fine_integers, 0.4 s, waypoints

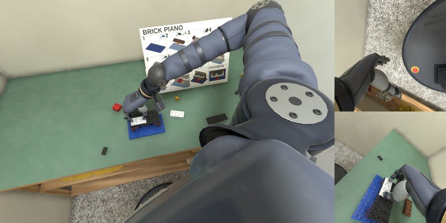R 410 -172 884, -5 3 -100, 52 86 0, 22, tips 15 20 125, 15 70 125, 6 44 66, -10 42 58, -21 41 53. L 32 271 460, -72 -21 -66, -53 -44 72, 96, tips 15 12 123, 21 -106 124, 4 -106 125, -13 -107 122, -28 -104 102. Base. Head -43 58. Camera 100 -48 1436, 39 -36 -85, -69 -73 0
41004,-17239,88363,-8297,-29772,-203,2152,1490,2046,12464,1502,7001,12527,622,4394,6573,-983,4198,5826,-2122,4107,5275,3190,27107,46002,21284,-11727,-7810,9600,1507,1204,12307,2107,-10570,12422,401,-10624,12529,-1250,-10690,12154,-2810,-10442,10219,0,0,0,-7580,10118

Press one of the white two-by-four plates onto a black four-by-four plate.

41255,-16624,88029,-8246,-29920,-100,684,1599,2847,12347,1604,6271,12382,623,4396,6530,-1020,4249,5758,-2134,4111,5232,3257,27058,45990,21286,-11700,-7872,9600,1507,1204,12307,2107,-10569,12422,401,-10622,12529,-1250,-10690,12154,-2810,-10440,10220,5,2,3,-7577,10118
